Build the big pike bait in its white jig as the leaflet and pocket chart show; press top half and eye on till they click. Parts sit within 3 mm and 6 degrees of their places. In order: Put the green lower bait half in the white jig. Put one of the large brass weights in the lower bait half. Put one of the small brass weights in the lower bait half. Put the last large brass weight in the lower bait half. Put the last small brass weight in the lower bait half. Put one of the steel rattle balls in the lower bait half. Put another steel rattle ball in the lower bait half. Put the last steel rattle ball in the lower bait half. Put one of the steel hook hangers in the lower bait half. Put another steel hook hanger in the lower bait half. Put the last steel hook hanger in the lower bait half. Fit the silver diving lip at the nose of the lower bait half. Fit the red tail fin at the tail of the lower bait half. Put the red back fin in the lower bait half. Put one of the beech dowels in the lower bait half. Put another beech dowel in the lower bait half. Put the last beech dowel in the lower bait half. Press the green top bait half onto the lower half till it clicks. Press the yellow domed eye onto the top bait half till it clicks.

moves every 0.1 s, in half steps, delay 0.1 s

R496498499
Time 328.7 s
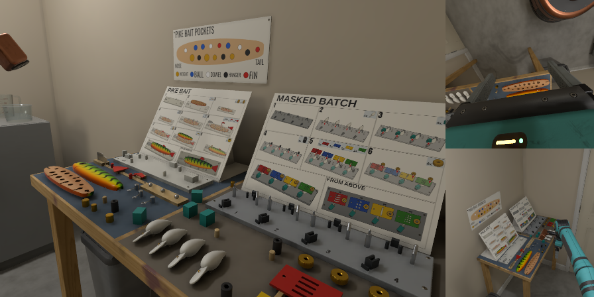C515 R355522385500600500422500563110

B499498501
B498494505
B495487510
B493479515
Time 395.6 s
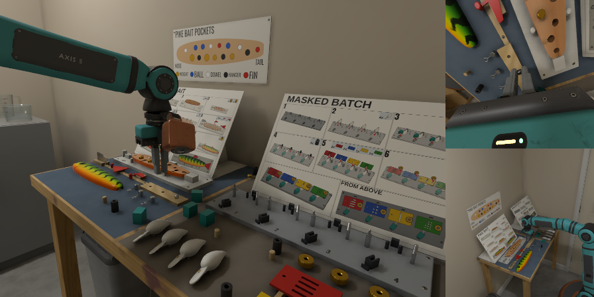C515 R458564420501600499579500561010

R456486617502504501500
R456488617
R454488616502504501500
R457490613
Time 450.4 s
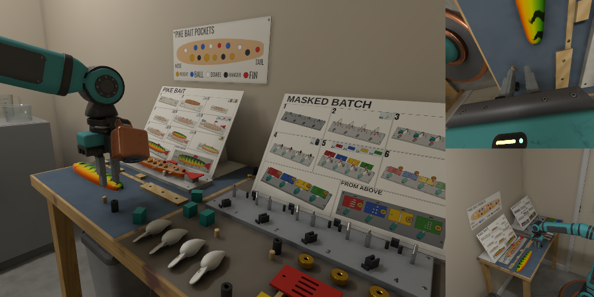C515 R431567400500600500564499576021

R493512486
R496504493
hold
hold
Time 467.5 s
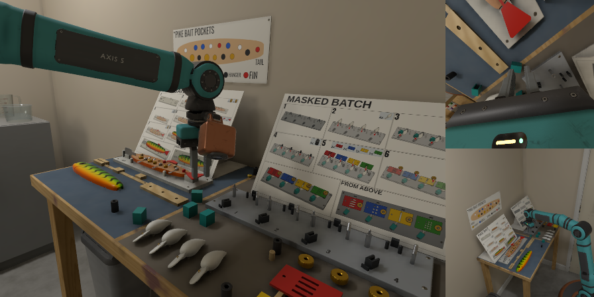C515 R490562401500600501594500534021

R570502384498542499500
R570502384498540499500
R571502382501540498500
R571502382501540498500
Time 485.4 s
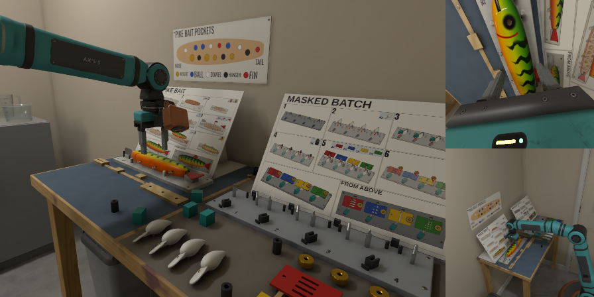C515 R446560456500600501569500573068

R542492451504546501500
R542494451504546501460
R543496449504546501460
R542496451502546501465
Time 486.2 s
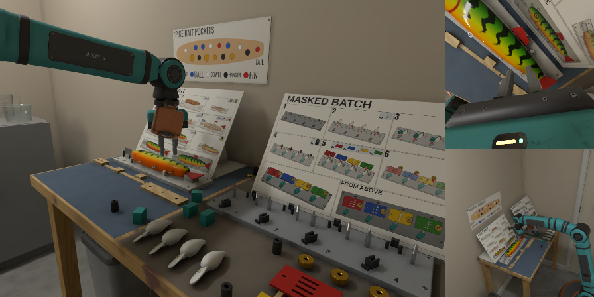C515 R461558440500600504597499526026

R542496458504546501500
R541496461504546501500
R545496462504546501500
R551498466502546501500
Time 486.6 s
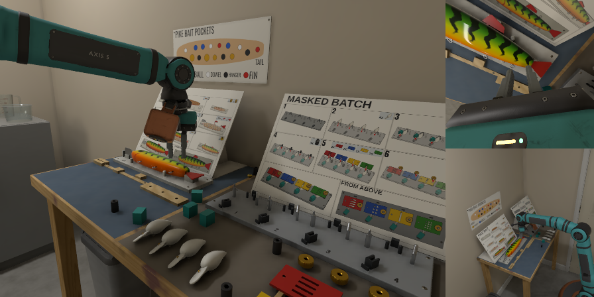C515 R468558432501600506600500497026

R565502466504546499500
R579504467505546497500
R590508472507546496500
R592508481507544496500
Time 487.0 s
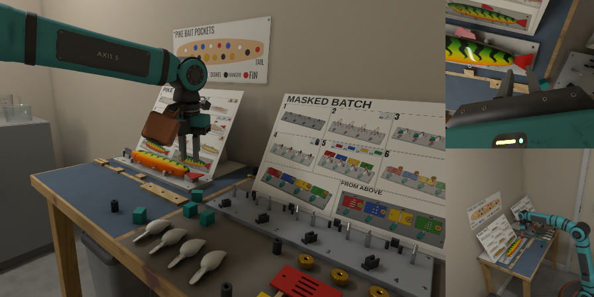C515 R482558426503600509594500466026

R589508491507544496500
R585510500507544496500
R583510514505536495500
R580514528505526497500
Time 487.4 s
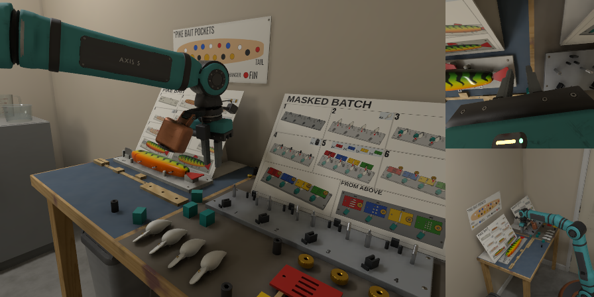C515 R497561425508599511581500442026

R577516544502514499500
R574518557
R571518569501502498500
R564518571
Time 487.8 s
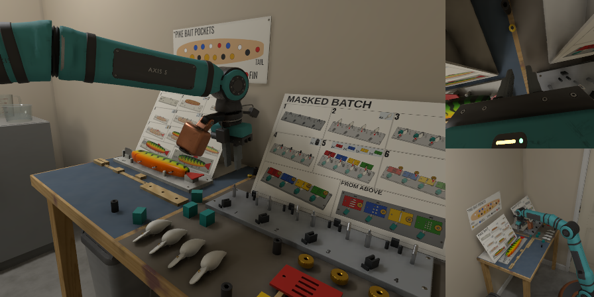C515 R510563431510599512576501435026

R554522562
R540524550
R526522534
R515518521
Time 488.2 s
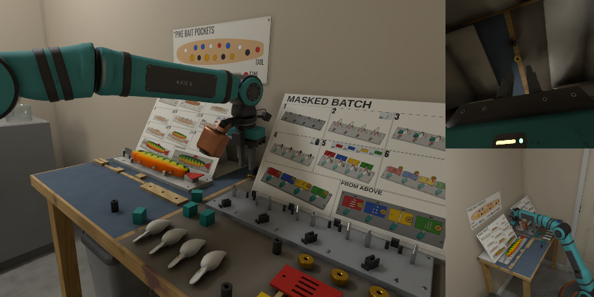C515 R520568443510599512575500434026

R508510508
R503506503
hold
R500498500
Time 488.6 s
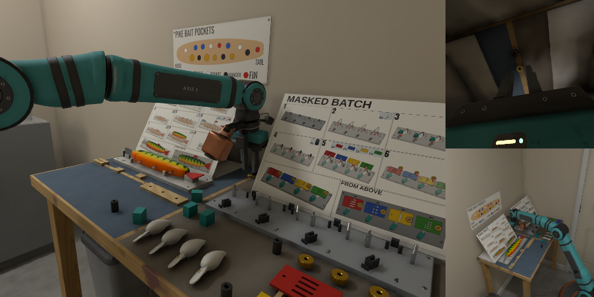C515 R523571446510599512576500435026

hold
hold
hold
R500506500
R501514502
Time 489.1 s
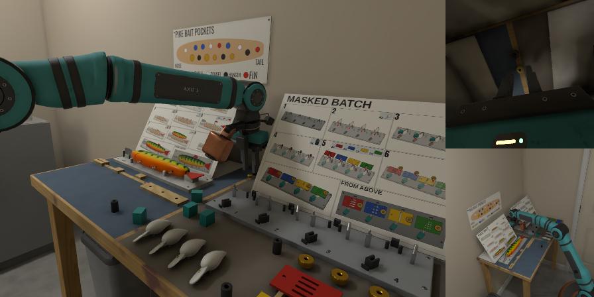C515 R523571446510599512576500435026

R501520502
R499516502
R498508499
R499504498
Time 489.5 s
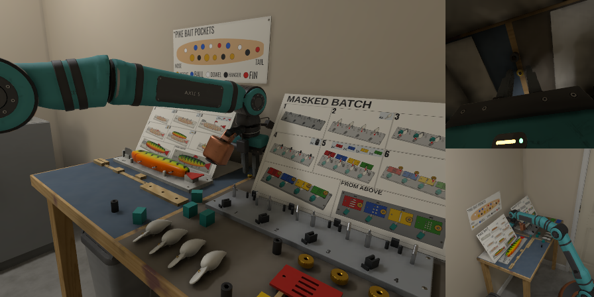C515 R523575447510599512576500435026

R499500498
hold
hold
R499496498500500500474
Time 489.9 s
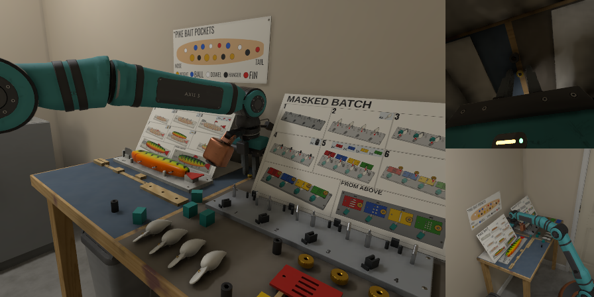C515 R523575447510599512576500435026

hold
hold
hold
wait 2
R492478492
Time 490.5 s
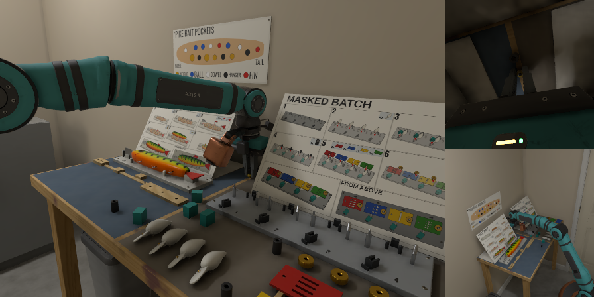C515 R523575447510599512576500435014

R482460481
R464450457
R447456434
R431462417
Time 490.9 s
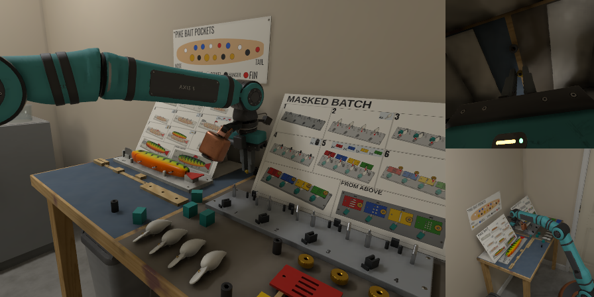C515 R518569441510599512576500434014

R420462410
R410462418500496500500
R406466433499490502500
R414472458499476502500
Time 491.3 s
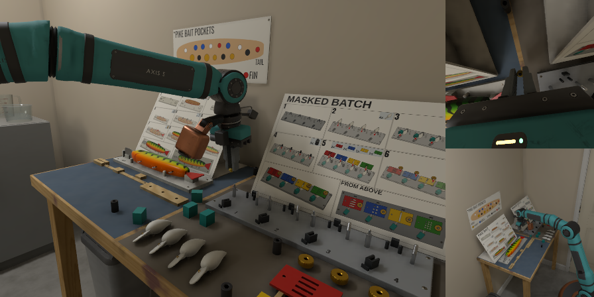C515 R504563427511599513577500436014

R423478479498464501500
R430482498498458499500
R428484508500456500500
R426484515500456500500
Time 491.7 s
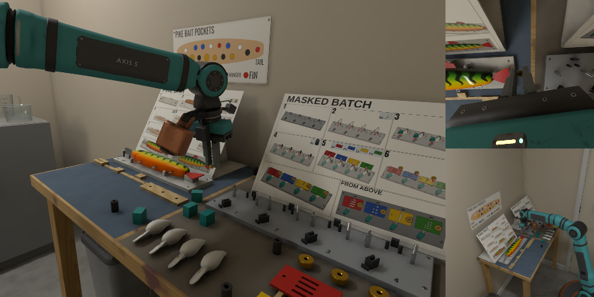C515 R492560425508599514588500453014

R424486519500454500500
R425486523500454500500
R422488529500454500500
R423488533499456502500
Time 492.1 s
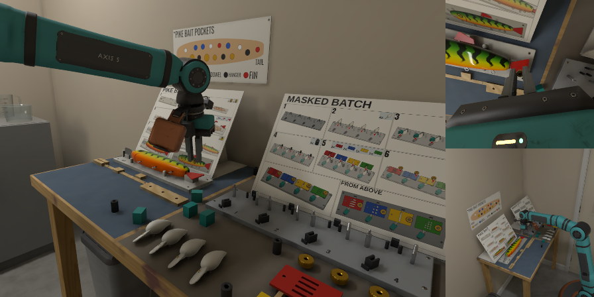C515 R479558429504599515598499479014

R423490539499456502500
R426490544502456501500
R427492549502454501500
R427494555502454501500
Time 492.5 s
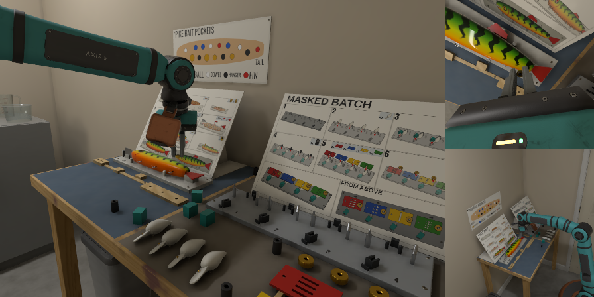C515 R464557438499599516600500510014

R427496563500456500500
R428498570500456500500
R425496571500456500500
R424498569502454501500
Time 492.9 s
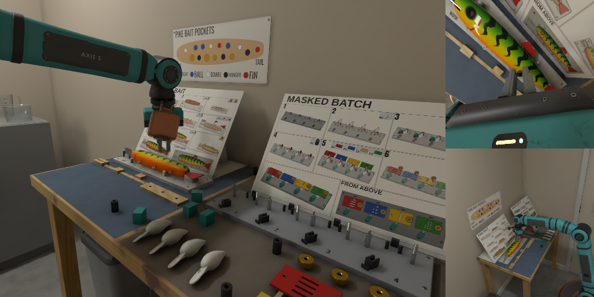C515 R454557448495599514594500533014

R424496569502454501500
R426496569502456501500
R426496569500456500500
R431498564499456502500
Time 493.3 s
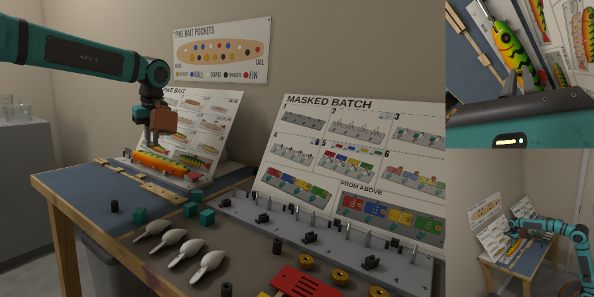C515 R439557462491599512579500561014

R437500556499458502500
R453504543502470501500
R466510528502482501500
R479516515502492501500
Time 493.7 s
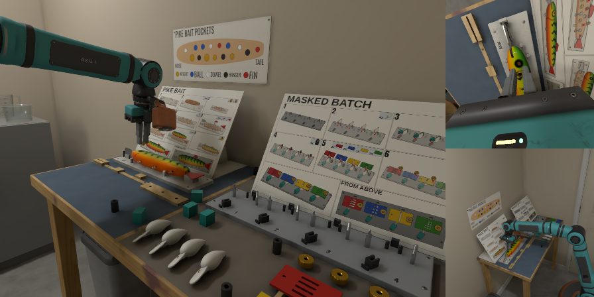C515 R430558471488599510565500576014

R488518507
R495516503
R498510499
R499506498
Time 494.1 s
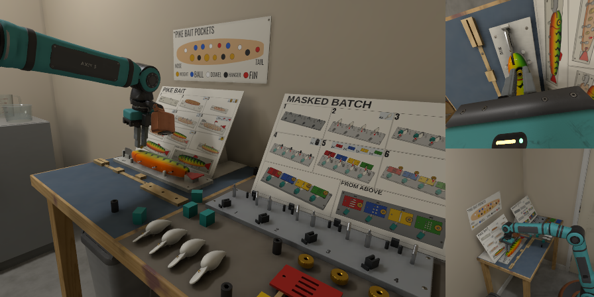C515 R429561472488599510564500577014

R499502498
R499500498
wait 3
R497498497
R497502495
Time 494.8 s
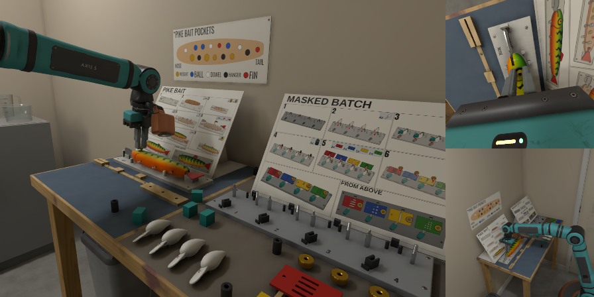C515 R429562472488599510564500577014

R497506495
R499508498
hold
hold
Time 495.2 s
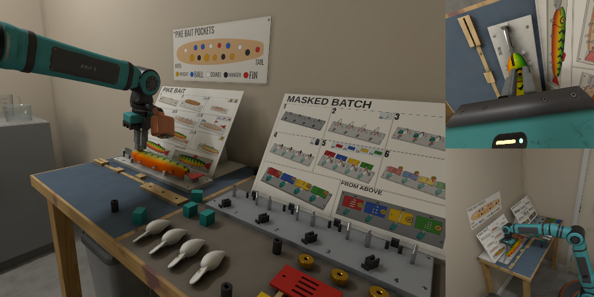C515 R429563472488599510564500577014

R499498498
hold
hold
R499500498
R499504498
R499506498
R499510498
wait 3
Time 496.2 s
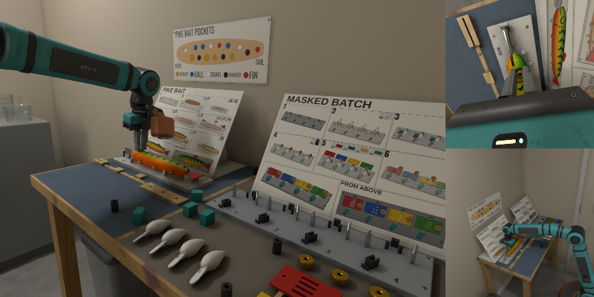C515 R429564472488599511564499577014

hold
R499502498
R499498498
R499496498
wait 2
R499496498500500500510
R499496498500500500509
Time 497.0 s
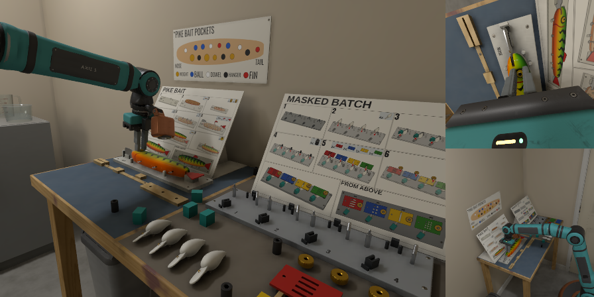C515 R429564472488599510564500577014

hold
hold
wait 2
R499470498500500500540
R493440494500500500540
